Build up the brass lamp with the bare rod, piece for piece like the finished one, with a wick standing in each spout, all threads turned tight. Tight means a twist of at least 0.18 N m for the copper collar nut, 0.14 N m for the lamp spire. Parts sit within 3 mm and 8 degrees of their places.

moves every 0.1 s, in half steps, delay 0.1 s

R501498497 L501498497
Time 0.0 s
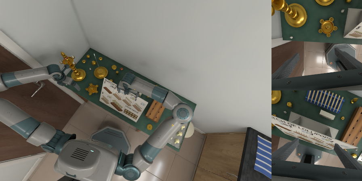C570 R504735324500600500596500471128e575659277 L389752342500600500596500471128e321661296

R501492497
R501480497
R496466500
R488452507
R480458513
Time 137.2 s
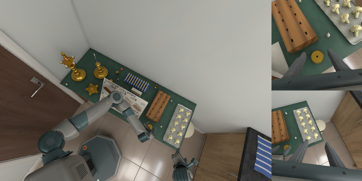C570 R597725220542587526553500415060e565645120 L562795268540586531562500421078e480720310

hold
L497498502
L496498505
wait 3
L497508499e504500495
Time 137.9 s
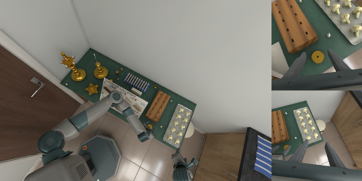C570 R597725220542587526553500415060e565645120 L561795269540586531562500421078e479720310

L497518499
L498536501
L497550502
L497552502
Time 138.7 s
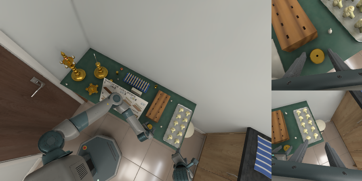C570 R597725220542587526553500415060e565645120 L561805269540586531562500421078e478725308

hold
hold
L498498501500500500460
L498498501500500500460
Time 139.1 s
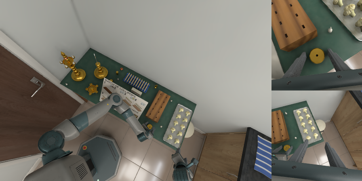C570 R597725220542587526553500415060e565645120 L561806269540586531562500421078e478726308

L498498501500500500460
L498498501500500500490
L498498501500500500490
L498498501500500500490
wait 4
L496490500
L496480500
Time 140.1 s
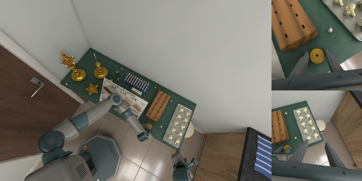C570 R597725220542587526553500415060e565645120 L562806269540586531561500421056e478726308

L497460499e509474506
L497440499500498500500
L495418503500494500500
L491402505500488500500
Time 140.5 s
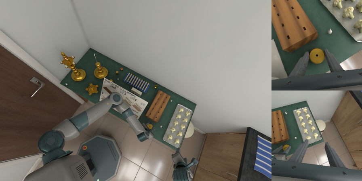C570 R597726220542587526553500415060e565645120 L561802269540586531562500421056e479723309

L487384510500484500500e513442513
L485372514500480500500e515434512
L481358519502476499500e512426516
L478352521502474499500e513422513
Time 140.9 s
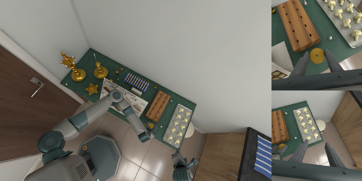C570 R597725220542587526553500415060e565645120 L560786270537587534567500426056e480715311

L476348522500472500500
L474348526500472500500
L466352533500470500500e506406513
L456356543501470502500e496370521
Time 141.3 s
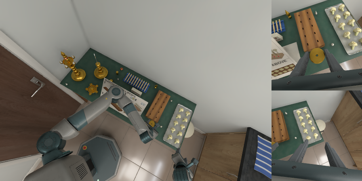C570 R597725220542587526553500415060e565645120 L557763273532586538577500436056e482703313

L444364558501468502500e478346532
L433376570501468502500e459330537
L419392583500466500500e441350541
L411408592500466500500e422370548
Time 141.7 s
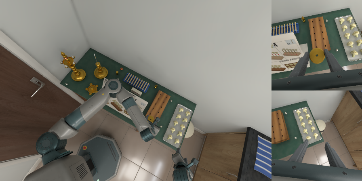C570 R597725220542587526553500415060e565645120 L550743281526586543586500449056e479682318

L403424602500466500500e409398551
L398440610500464500500e403430555
L393454613500464500500e396460559
L392466614500464500500e393464554
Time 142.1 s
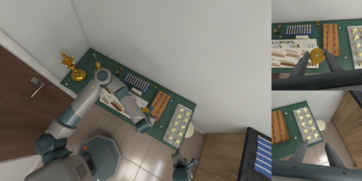C570 R597725220542587526553500415060e565645120 L536730296518586547594500465056e466664326

L393474615500464500500e389464549
L392478614501464502500e389470545
L392480614500464500500e388488543
L390482612500466500500e387502541
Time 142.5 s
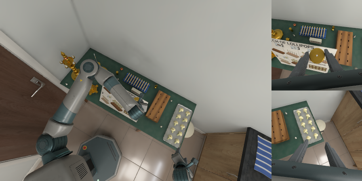C570 R597725220542587526553500415060e565645120 L520726314509586550599499483056e449658334

L390482612500466500500e389512538
L390484612501466502500e389514533
L390482612501464502500e390514528
L392482611500464500500
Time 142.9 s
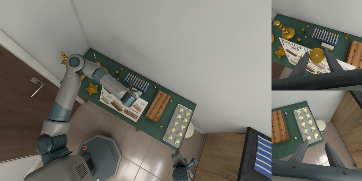C570 R597725220542587526553500415060e565645120 L503723331500587550600499502056e430659340

L392482611500466500500
L392482611500466500500
L391484609501466502500
L391482609501466502500e407520505
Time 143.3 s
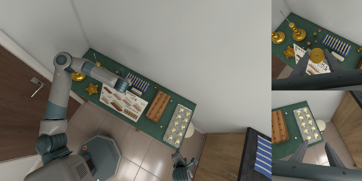C570 R597725220542587526553500415060e565645120 L487721349490587549598499520056e412662344

L393482608503468501500e414518501
L393482608503468501500e419516498
L393482608503470501500
L393480608501470502500
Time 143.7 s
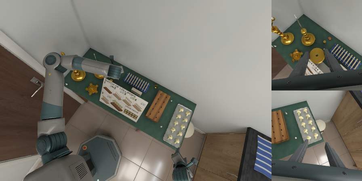C570 R597725220542587526553500415060e565645120 L470719367482587546593500537056e398665344

L393480608501470502500
L395478607500470500500
L395478607502472499500
L396474606503472501500e463506493
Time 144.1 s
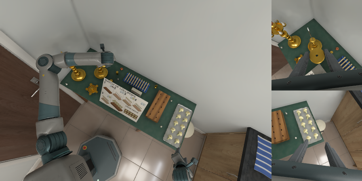C570 R597725220542587526553500415060e565645120 L454717384474587542585500552056e387669343

L400470604503474501500
L404468596503476501500
L427480576503482501500
L449496550503488501500
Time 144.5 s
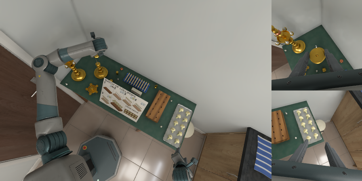C570 R597725220542587526553500415060e565645120 L438713401468587538577500564056e382670342

L472502527
L487502510503496501500
hold
hold
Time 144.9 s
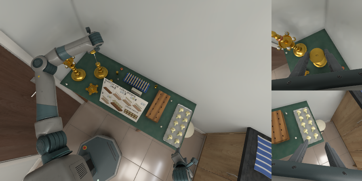C570 R597725220542587526553500415060e565645120 L431713408466587537573500568056e380671342

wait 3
L501494494
hold
hold
L501494494
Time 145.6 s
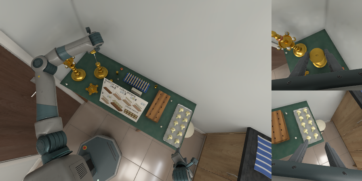C570 R597725220542587526553500415060e565645120 L431713408466586537573500568056e381671342

hold
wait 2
L500506496
L501518497
L501534497
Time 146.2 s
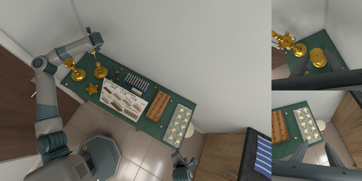C570 R597725220542587526553500415060e565645120 L432714407466586537573500568056e381671342

L501546497
L500552496
L500556496
L500570496
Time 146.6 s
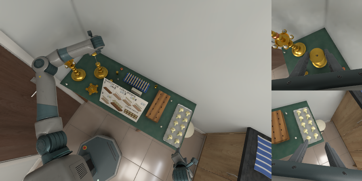C570 R597725220542587526553500415060e565645120 L432721408466586537573500568056e380673342

L500590496e501514502
L500614496
L500630496
L500630496
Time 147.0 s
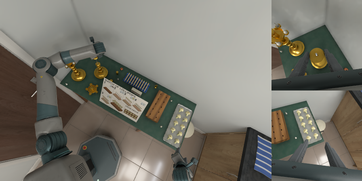C570 R597725220542587526553500415060e565645120 L432736408465586537573500569056e379676342

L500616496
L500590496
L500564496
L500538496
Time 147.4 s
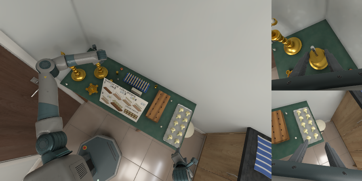C570 R597725220542587526553500415060e565645120 L432754408466586537573500569056e380680343

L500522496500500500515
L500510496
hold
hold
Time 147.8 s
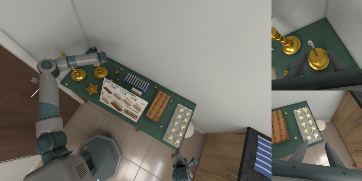C570 R597725220542587526553500415060e565645120 L432759407466586537573500568071e381681343

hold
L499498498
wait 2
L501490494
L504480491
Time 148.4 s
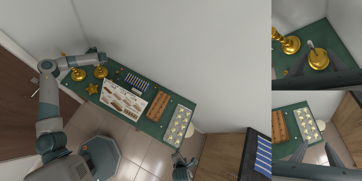C570 R597725220542587526553500415060e565645120 L432759408466586537573500569071e381682343

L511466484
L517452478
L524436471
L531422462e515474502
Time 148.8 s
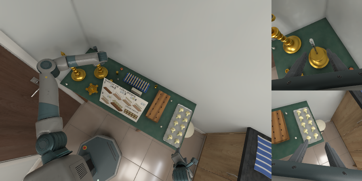C570 R597725220542587526553500415060e565645120 L434754406466586537573500568071e381681343

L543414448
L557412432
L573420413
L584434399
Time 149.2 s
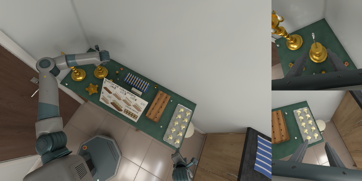C570 R597725220542587526553500415060e565645120 L441742398466586537573499568071e383677343

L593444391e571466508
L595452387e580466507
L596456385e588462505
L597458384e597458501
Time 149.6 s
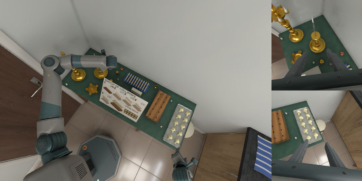C570 R597725220542587526553500415060e565645120 L455733382466586537573499568071e392673345

L597458384e603444495
L597458384e608430488
L596458382e612424480
L596458382e617422473
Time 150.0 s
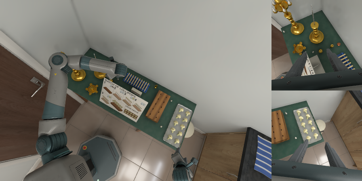C570 R597725220542587526553500415060e565645120 L471727364466586537573499568071e407665344

L595458383e619420464
L596458385e620426459
L596460385e620420447
L596460385e620430443
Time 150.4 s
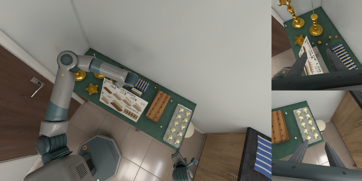C570 R597725220542587526553500415060e565645120 L486721347466586537573499568071e424652340

L596460385e618438437
L597460384e618436425
L596460385e617442419
L596458385e614452418
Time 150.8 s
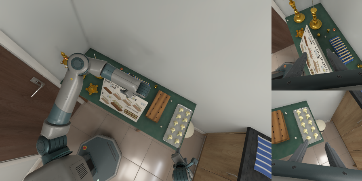C570 R597726220542587526553500415060e565645120 L501715329465586537573500568071e442642330

L596460385e610454409
L596460385e608454401
L596460385e605462396
L596458385e601476398
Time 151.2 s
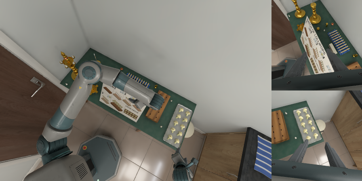C570 R597725220542587526553500415060e565645120 L517709312465586537573500569071e459633317

L596460385e598478388
L594462386e594480379
L595462387e592488375
L593460389e589502377
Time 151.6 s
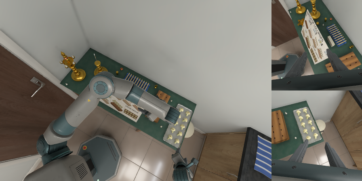C570 R597726220542587526553500415060e565645120 L532703294465586537573500569071e475628300

L589462393e583516383
L580466401499502498500
L564474421
L547480443
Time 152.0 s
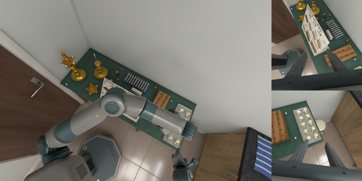C570 R597726220542587526553500415060e565645120 L547697278465586537573500569071e488628281

L525488468
hold
L500496496
hold
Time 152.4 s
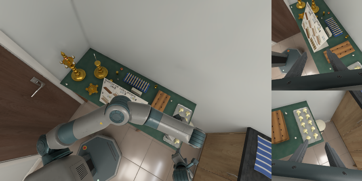C570 R597725220542587526553500415060e565645120 L552695272466586537573500568071e493631273

hold
hold
hold
hold
L495500503
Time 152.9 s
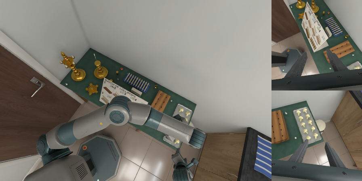C570 R597725220542587526553500415060e565645120 L552695272466586537573500568071e493631273

L491500505
hold
L493500504
hold
hold
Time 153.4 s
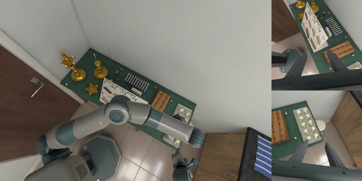C570 R597725220542587526553500415060e565645120 L551695272466586537573500568071e493631274

L497498502
R496488500e502494503 L496488500e506496494
R496472500e502480503 L496474500e506480494
R496452500e502462503 L496454500e506462494
R496436500e501448502 L496436500e506452494
